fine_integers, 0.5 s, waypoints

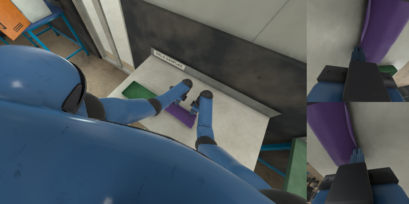R 492 -114 23, -20 4 -98, 96 -21 -21, 2. L 522 26 23, -20 5 -98, -96 21 21, 2. Base. Camera 85 27 861, 38 19 -90, 45 -90 0
49247,-11417,2345,-23118,-18687,1981,203,52182,2602,2283,18875,-23359,-2450,234,0,0,0

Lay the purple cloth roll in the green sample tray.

49308,-11426,2328,-23132,-18701,1945,2004,52209,2619,2277,18882,-23362,-2432,2034,9,1,3
